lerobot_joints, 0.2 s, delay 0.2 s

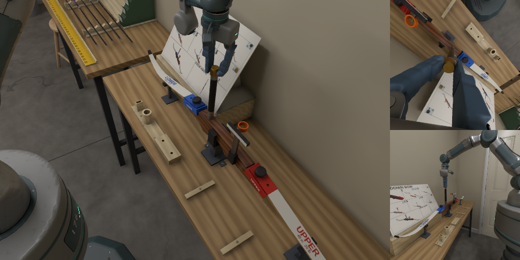R joints -24 34 81 0 65 -20, 598 252 348, 0 0 -100, -69 72 0, 25. Torso joints 258. Base. Camera 389 -381 843, 17 63 -76, 97 -23 3
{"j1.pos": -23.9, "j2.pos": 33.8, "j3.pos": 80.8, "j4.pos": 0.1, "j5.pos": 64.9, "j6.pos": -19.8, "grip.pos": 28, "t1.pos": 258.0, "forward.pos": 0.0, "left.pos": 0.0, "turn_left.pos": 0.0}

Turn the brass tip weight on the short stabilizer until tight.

{"j1.pos": -23.9, "j2.pos": 35.5, "j3.pos": 77.8, "j4.pos": -0.1, "j5.pos": 66.4, "j6.pos": 32.3, "grip.pos": 0, "t1.pos": 258.0, "forward.pos": 0.3, "left.pos": -0.2, "turn_left.pos": 0.0}
